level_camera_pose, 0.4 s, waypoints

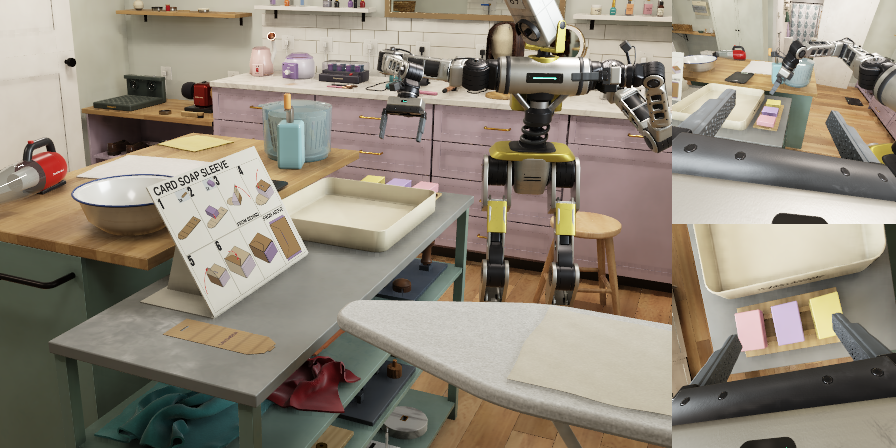R 200 516 2409, -19 88 -43, -91 0 41, 110. L 694 317 2297, -95 7 29, 30 16 94, 110. Base. Camera 702, 0 32 95, 100 0 0
R550629852481588457409500541110 L674579824405507529530516594110 B500500500

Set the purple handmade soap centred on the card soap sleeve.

R550630852481588457409500541084
